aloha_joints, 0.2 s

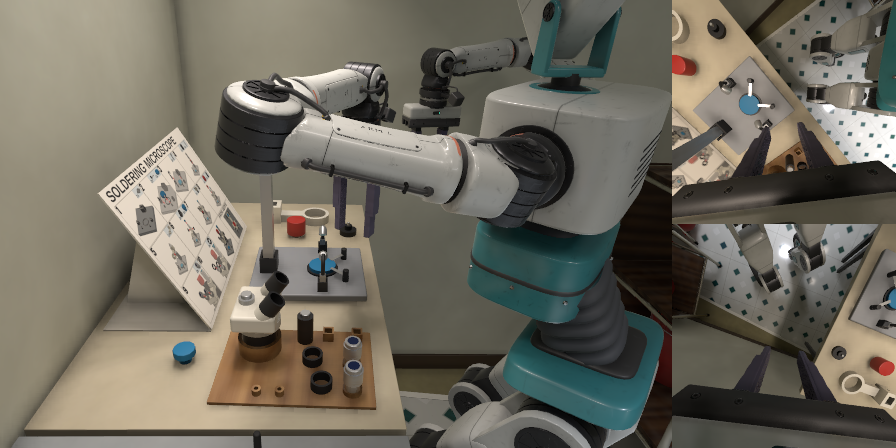R joints 118 45 -107 117 -71 85 -77, 390 -179 169, 0 0 -100, 58 82 0, 50. L joints 110 51 -94 129 -73 91 -2, 329 180 166, 0 0 -100, -98 -18 0, 50. Torso joints 279. Base. Camera -130 789 535, 57 -69 -43, -76 -65 3
[1.916, 0.890, -1.640, 2.258, -1.278, 1.587, -0.027, 0.39, 2.066, 0.790, -1.871, 2.034, -1.239, 1.476, -1.352, 0.39, 0.279, 0.000, 0.000, 0.000]

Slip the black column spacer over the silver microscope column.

[1.916, 0.895, -1.639, 2.259, -1.276, 1.588, -0.029, 0.39, 2.066, 0.788, -1.870, 2.033, -1.238, 1.476, -1.351, 0.39, 0.279, 0.036, 0.001, 0.106]
